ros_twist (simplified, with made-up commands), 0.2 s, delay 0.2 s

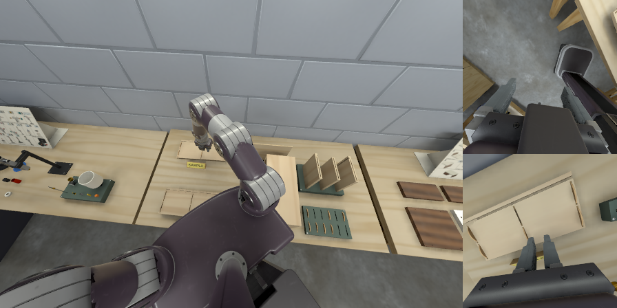R 520 -200 888, 12 -9 -99, -76 -65 -4, 19. L 104 464 1079, 0 0 -100, 1 -100 0, 94. Base. Head -34 60. Camera -3 -35 1735, 41 -28 -87, -57 -82 0

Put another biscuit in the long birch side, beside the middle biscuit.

right_twist: {linear: {x: -0.177, y: -0.168, z: 0.192}, angular: {x: 0.15, y: 0.06, z: -0.95}}
right_gripper: {position: 0.019}
left_twist: {linear: {x: 0.001, y: -0.002, z: 0.001}, angular: {x: 0.00, y: 0.00, z: 0.00}}
left_gripper: {position: 0.094}
cmd_vel: {linear: {x: 0.000, y: 0.000}, angular: {z: 0.00}}
head: {pan: 0.00, tilt: 0.00}
